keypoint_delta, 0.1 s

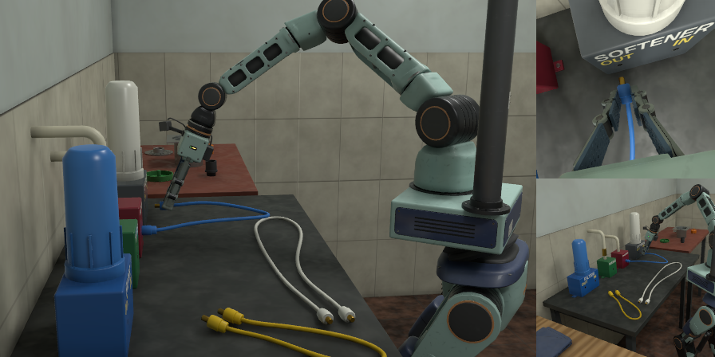R -242 440 1620, -39 92 -5, -13 0 99, 19. Base. Camera 1345, 0 23 97, 100 -1 0

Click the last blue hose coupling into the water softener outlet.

R488499500499500519504500481 B500500500
